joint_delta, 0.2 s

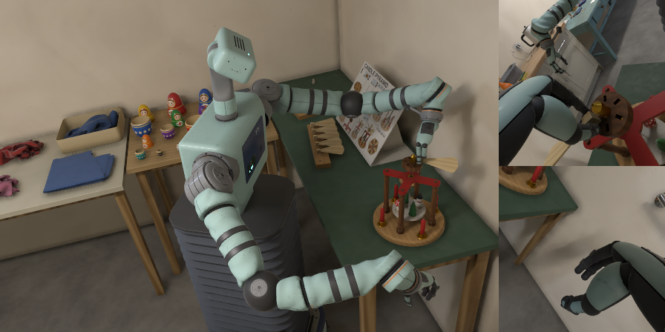R joints 45 50 -28 80 96 -77 -2, 574 -273 942, -1 0 -100, 72 70 0, 35, tips 12 15 104, 18 63 106, 4 63 105. L joints 69 35 -26 62 132 -121 -18, 559 148 1069, -4 -2 -100, 8 100 -3, 9, tips 13 -23 105, 13 -53 106, 5 -38 53. Torso joints 296. Base. Camera 548 -1029 1897, -35 74 -57, 93 32 -16

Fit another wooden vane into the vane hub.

R500500500500500500500499t500500500i500500500m500500500 L500501500501501500501499t500499500i499499500m500501505 B500500500
